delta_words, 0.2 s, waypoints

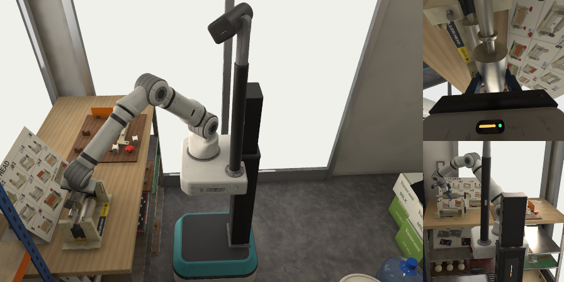R -495 924 857, -33 84 43, -94 -34 -6, 50. Base. Camera 1099, 0 62 78, 100 -1 0

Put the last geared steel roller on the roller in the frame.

R down 5 tipaway 0 close 10 B500500500
